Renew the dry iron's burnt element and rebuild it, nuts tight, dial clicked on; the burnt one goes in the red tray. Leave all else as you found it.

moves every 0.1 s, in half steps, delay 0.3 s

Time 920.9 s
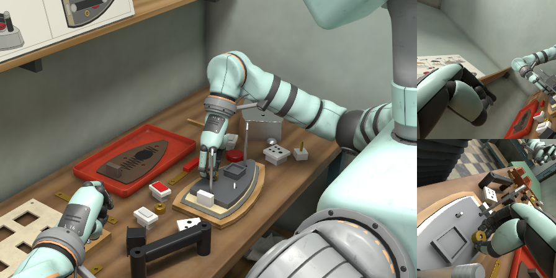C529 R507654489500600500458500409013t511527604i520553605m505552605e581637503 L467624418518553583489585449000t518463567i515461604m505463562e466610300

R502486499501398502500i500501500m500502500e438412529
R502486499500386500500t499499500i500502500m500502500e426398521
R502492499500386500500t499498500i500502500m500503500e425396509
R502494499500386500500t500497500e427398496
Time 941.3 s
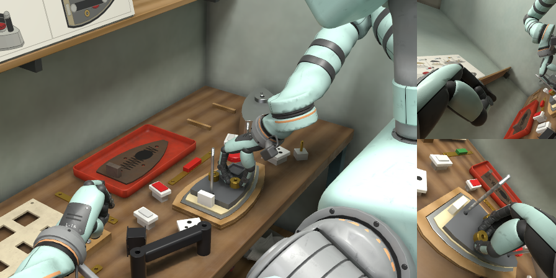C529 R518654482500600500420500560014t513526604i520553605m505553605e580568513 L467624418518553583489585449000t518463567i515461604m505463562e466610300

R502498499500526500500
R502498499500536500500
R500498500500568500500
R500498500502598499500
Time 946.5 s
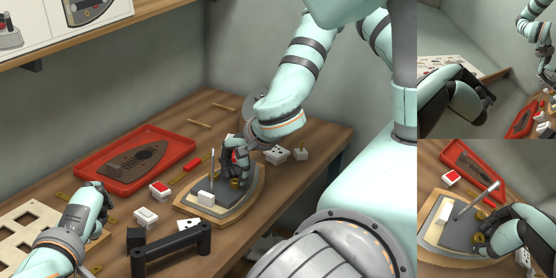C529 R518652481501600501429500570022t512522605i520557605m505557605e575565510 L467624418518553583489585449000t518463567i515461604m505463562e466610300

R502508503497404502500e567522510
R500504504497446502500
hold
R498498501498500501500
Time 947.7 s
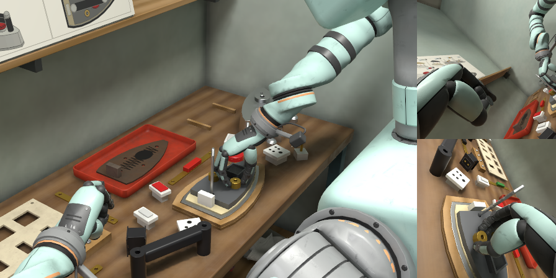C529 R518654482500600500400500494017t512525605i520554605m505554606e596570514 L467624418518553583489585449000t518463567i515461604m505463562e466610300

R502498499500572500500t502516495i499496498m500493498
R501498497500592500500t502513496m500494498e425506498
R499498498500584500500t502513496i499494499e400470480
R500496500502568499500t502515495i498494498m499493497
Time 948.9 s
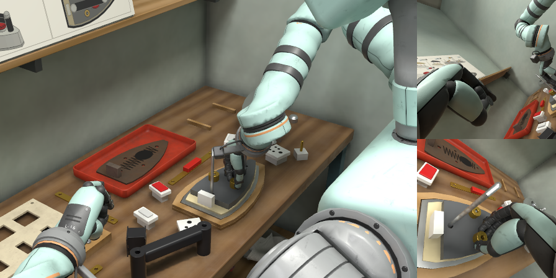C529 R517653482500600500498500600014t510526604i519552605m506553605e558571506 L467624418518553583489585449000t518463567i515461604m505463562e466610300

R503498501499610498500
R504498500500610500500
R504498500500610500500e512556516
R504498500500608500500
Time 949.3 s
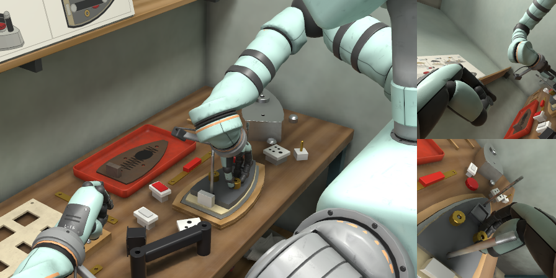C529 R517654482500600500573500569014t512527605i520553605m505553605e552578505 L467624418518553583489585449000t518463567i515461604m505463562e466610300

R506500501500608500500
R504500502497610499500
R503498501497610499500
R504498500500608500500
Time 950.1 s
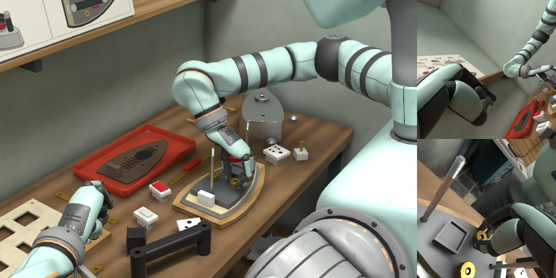C529 R518654482500600500562500421014t513527605i520553605m505552604e571605513 L467624419518553583489585449000t518463567i515461604m505463562e466610300

R503498498499610503500
R502498499499598503500
R502498499498558501500
hold
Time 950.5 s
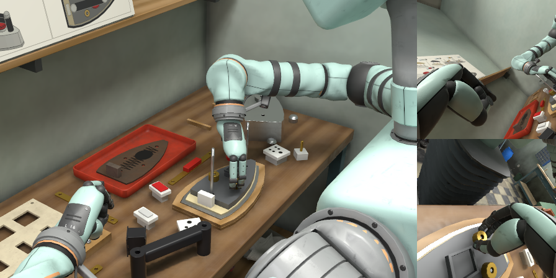C529 R518654482501600501483501401014t512527605i520553605m505553604e590618514 L467624419518553583489585449000t518463567i515461604m505463562e466610300

R501498497501502502500
hold
hold
R501496497500484500500t503511496i499495499m500495498
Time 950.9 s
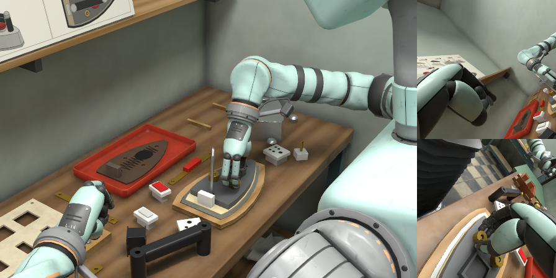C529 R518654482500600500458500409014t512527605i520553605m505553604e596621513 L467624419518553583489585449000t518463567i515461604m505463562e466610300

R501494497500464500500t501503499i500499500m500498500
R501490497500432500500t499500500i500501500m500501500
R502486499500402500500t499499500i500501500m500502500
R502488499501390502500t499499500i500502500m500503500
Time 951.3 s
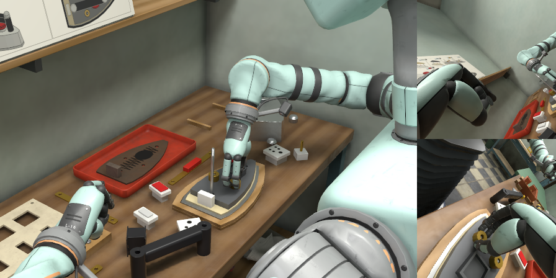C529 R518654482500600500470500405014t513526605i520554605m504553604e593619513 L467624419518553583489585449000t518463567i515461604m505463562e466610300

R501492497501388502500t499498500i500503500m500502500
R501494497502388499500i500502500
R502494499502388499500i500500499m500500499
R502496499502388499500i500498500m500499500
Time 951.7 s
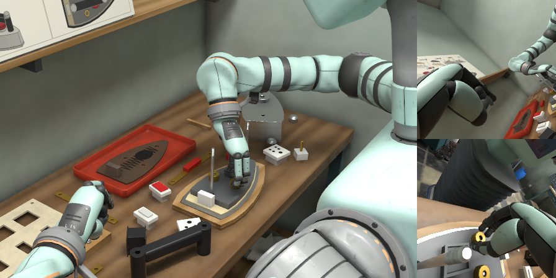C529 R518652482499600499555500417020t512524605i520556605m504556605e576607514 L467624419518553583489585449000t518463567i515461604m505463562e466610300

R502496499503388501500t500498500i500499500m501500500
R503496501501388502500
R503496501500386500500i500501501m501501501
R503496501502386499500t501500500e469446477
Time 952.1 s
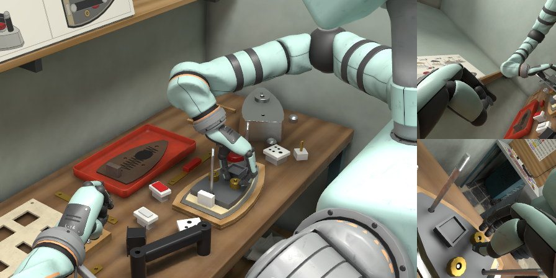C529 R518652482500600500597500476020t512523605i520555605m504555604e560592510 L467624418518553583489585449000t518463567i515461604m505463562e466610300

R502496499503388501500i500501500m500501500
R502496499501390502500m500501500
R503496501500390500500
R503496501500390500500
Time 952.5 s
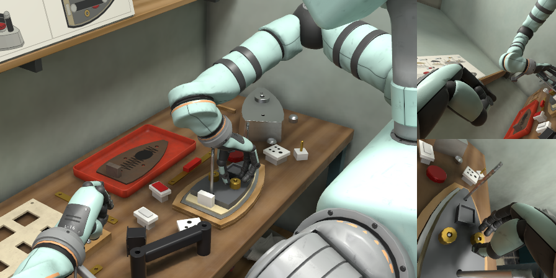C529 R518652482500600500582500558023t512521605i520556606m505556605e553580505 L467624418518553583489585449000t518463567i515461604m505463562e466610300

R503498501500388500500
R503498501500390500500e552476522
R503496501498390501500
R504496500498390501500
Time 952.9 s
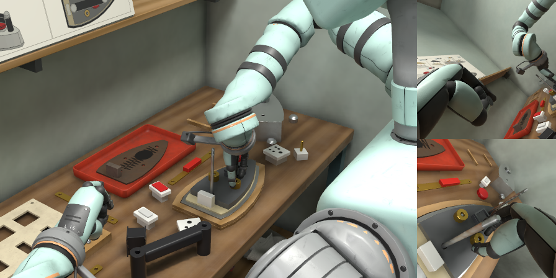C529 R518652482500600500510500599023t513522605i520557605m505557605e557570505 L467624418518553583489585449000t518463567i515461604m505463562e466610300

R504498500498390501500
R502498499498390501500
R503498501498390501500
R504504502498390501500
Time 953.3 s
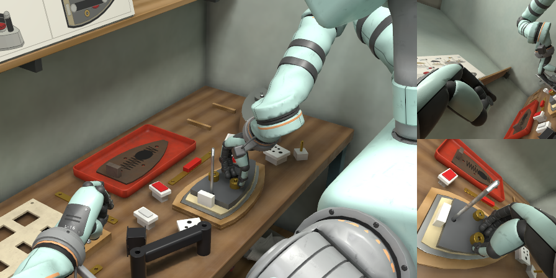C529 R518652481501600500425501566023t513522605i520557605m505557605e575567511 L467624418518553583489585449000t518463567i515461604m505463562e466610300

R502508503497398502500e564512504
R499504503497438502500e530512502
R498498504497480502500
hold
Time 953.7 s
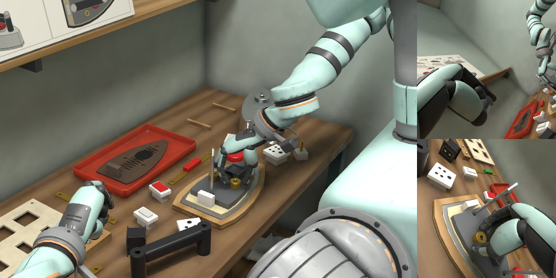C529 R518653481501600501400501500023t513522605i520557605m505557605e594569514 L467624418518553583489585449000t518463567i515461604m505463562e466610300

hold
R502498499498502501500t500504499i500498500m500497500
R502498499499506503500t500507499i500496500m500495500
R500498500500510500500t500506500m500495500
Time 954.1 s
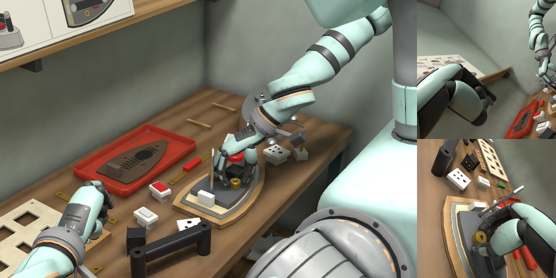C529 R518654482501600500400501491023t513522605i520557605m505557605e595569514 L467624418518553583489585449000t518463567i515461604m505463562e466610300

R500498500500514500500t500499500i500496500m500495500
R502498499500526500500t500501499i500501500m500499499
R502498499500544500500t501508497i500498499m500497498
R502498499500572500500t501515496i499496499m500494497
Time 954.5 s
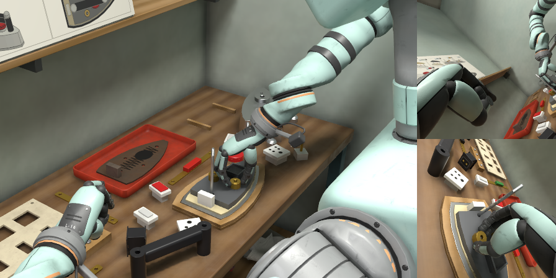C529 R518654482500600500400500497017t513524605i520553605m505553606e595570514 L467624418518553583489585449000t518463567i515461604m505463562e466610300

R502498499500592500500t502516495i499494498m500493497e427510501
R501498497500582500500t502516495i499493498m499493497e401466482 Le498502501
R499496498503560501500e412456477
R500496500502550499500
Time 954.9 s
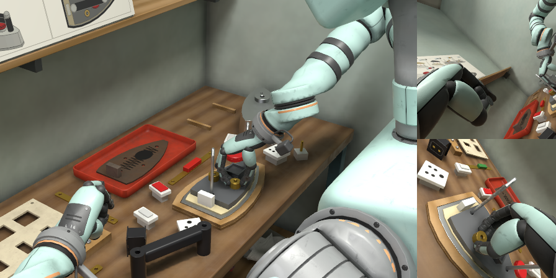C529 R518654482500600499411501546014t512526604i520553605m506553605e588573515 L468624419518553583489585449000t518463567i515461604m505463562e466610300

R503496501502548499500t503515495
R501496502502556499500
R501498502500580500500t503513496i498495498m500495498
R500498500500602500500t503514495i498494498
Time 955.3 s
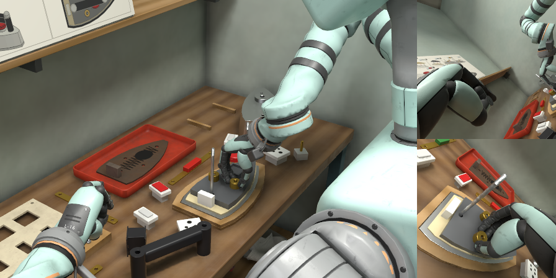C529 R518654482500600500437500578014t512526604i520552605m505552604e573568511 L467624418518553583489585449000t518463567i515461604m505463562e466610300

R500498500501610497500t503515495m500495498
R503500501499610498500m500494498
R503500501500610500500
R503498501500610500500
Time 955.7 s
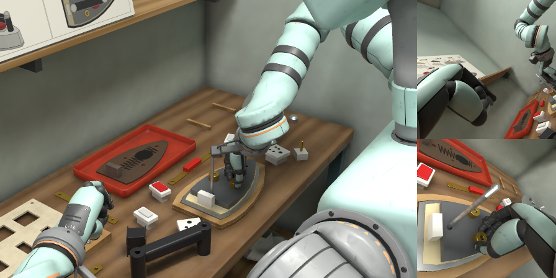C529 R517653482500600500502500600014t510526604i520553605m505553605e558571506 L467624418518553583489585449000t518463567i515461604m505463562e466610300

R503498501500610500500
R503498501498610501500
R503498501498610501500
R503500501500610500500
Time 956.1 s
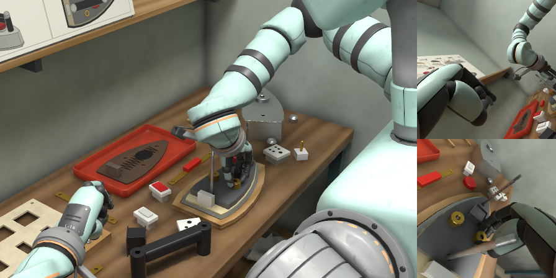C529 R518654482500600500575500566014t513526604i520553605m505552605e552578505 L467624418518553583489585449000t518463567i515461604m505463562e466610300

R503500501500608500500
R504500502497608499500e547570525
R503500501497610499500
R503500501500610500500
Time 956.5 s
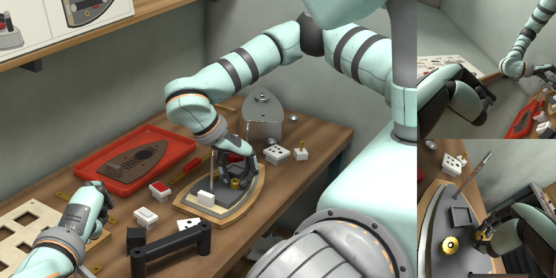C529 R518654481499600501599501489014t514526604i520554605m505552605e557589509 L467624418518553583489585449000t518463567i515461604m505463562e466610300

R504498500500610500500
R504498500498610501500
R503500501498608501500
R503500501501608502500
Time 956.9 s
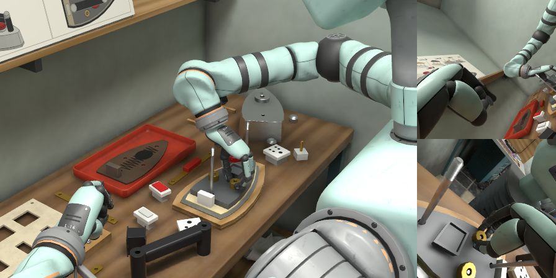C529 R518654482500600501558500419014t514526604i520553605m505551605e572604514 L467624418518553583489585449000t518463567i515461604m505463562e466610300

R504498500501610502500e591552495
R503498498498592501500
R502498499498550501500
hold
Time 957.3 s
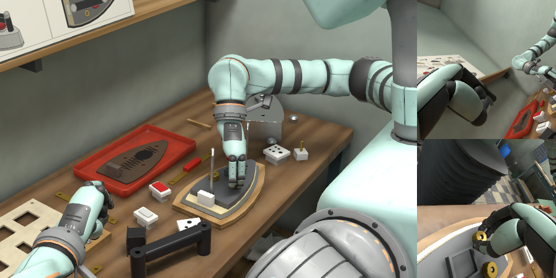C529 R518654482501600501479501402014t513526604i520553605m505552605e591616514 L467624418518553583489585449000t518463567i515461604m505463562e466610300

Rt502513496i499494499
Rt502510497i499496499m500496498
R502498499501494502500t501506498i500497499m500497499
R502496499501480502500t500501500i500499500m500499500
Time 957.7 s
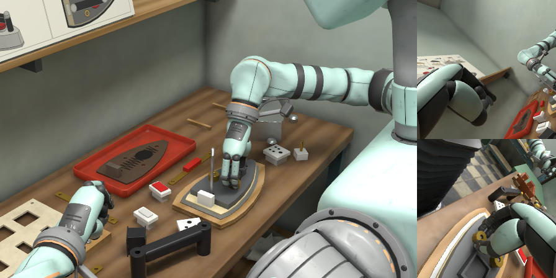C529 R518654482501600500458500409014t513526604i520553605m505552605e596618513 L467624418518553583489585449000t518463567i515461604m505463562e466610300

R502492499500456500500t500499500i500501500m500501500
R502490499500422500500t500499500m500502500
R502488499501398502500t500498500i500502500m500502500
R501490497500390500500m500501500
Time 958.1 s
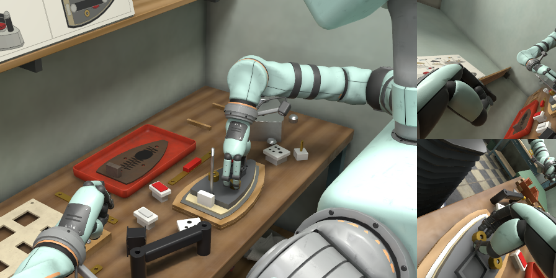C529 R518653482500600500474500403016t513525604i520554605m505553605e593616514 L467624418518553583489585449000t518463567i515461604m505463562e466610300

R501494497502388499500
R502494499503388501500m500502500
R502494499501388502500t500499500
R502496499502388499500
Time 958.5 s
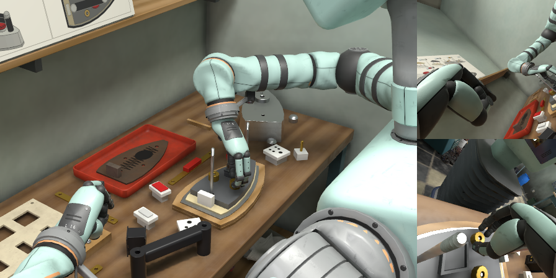C529 R518653482500600499552500414020t513523604i520556605m505555605e574605514 L467624419518553583489585449000t518463567i515461604m505463562e466610300

R502496499503388501500t500499500m501501500
R502496499503388501500t500499500i500501500
R503498498503388501500
R503498501500388500500
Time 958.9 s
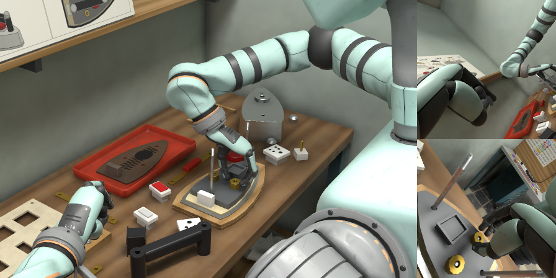C529 R518652482500600499598500482021t513523604i520556605m505557605e559590510 L467624418518553583489585449000t518463567i515461604m505463562e466610300

R503496501500388500500e484454482
R503496501501388502500
R503496501501388502500
R500496500500388500500
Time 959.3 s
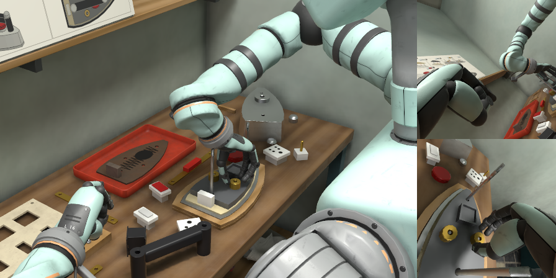C529 R518652482500600500578500562022t513522604i520557605m506557605e553578505 L467624418518553583489585449000t518463567i515461604m505463562e466610300

R502498499500390500500
R504498500500390500500e553482521
R504496500500390500500
R503496501498390501500
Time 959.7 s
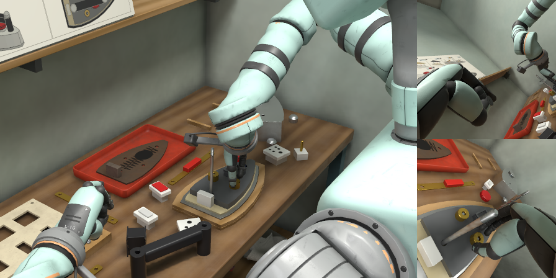C529 R517652482500600500504500600023t513522604i520557605m506557605e557569505 L467624418518553583489585449000t518463567i515461604m505463562e466610300

R503496501498390501500
R503498501498390501500
R503500501498390501500
R503506501497390502500e589514510
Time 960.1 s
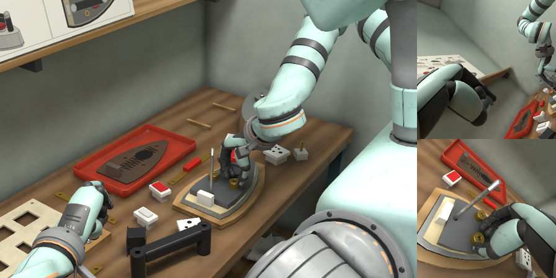C529 R518652482501600500428500569023t513522604i520557605m506557605e576567512 L467624418518553583489585449000t518463567i515461604m505463562e466610300

R501508502497408502500
R500504504498452504500e523504502
hold
R501496502497500499500
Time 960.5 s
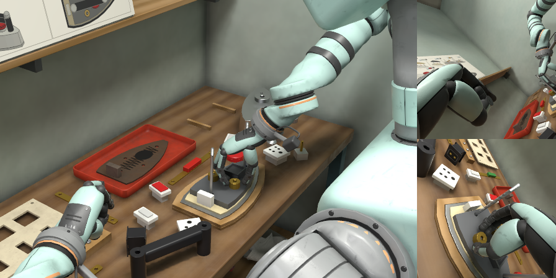C529 R518653481501600501400501497023t513522604i520557605m506557605e594568514 L467624419518553583489585449000t518463567i515461604m505463562e466610300

hold
R500498500
Rt500504500i500495500m500495500
R500498500500504500500
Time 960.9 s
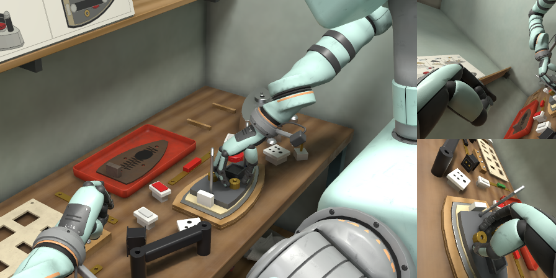C529 R518654482500600500400500490023t513522604i520557605m506557605e595569514 L467624418518553583489585449000t518463567i515461604m505463562e466610300

R500498500501506502500t500504500i500494500m500495500
R502496499501510502500t500501500i500499500m500499500
R502496499500518500500t500507498i499497499m499497498
R502498499500530500500t501513496i499495498m499494497
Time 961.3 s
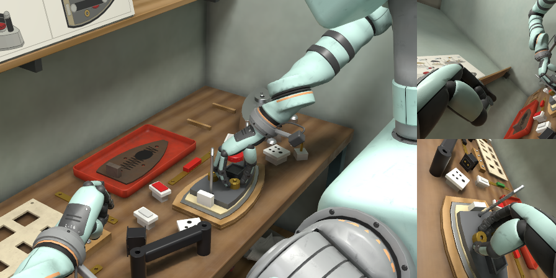C529 R517654482500600500400500493017t513524605i520553606m506554606e595569514 L467624418518553583489585449000t518463567i515461604m505463562e466610300

R503498501500552500500t501516495i499493497m499493496
R503498501500580500500i499493498m500492497
R501498497500594500500e412490492 Le498500501
R502498499500584500500e400468480
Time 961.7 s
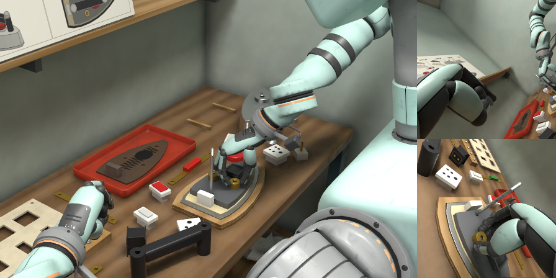C529 R518654482500600500402500518014t513526604i520552605m505553605e593572515 L467624418518553583489585449000t518463567i515461604m505463562e466610300

R500496500502572499500
R502496499502572499500
R503498501502584499500
R503498501501600497500
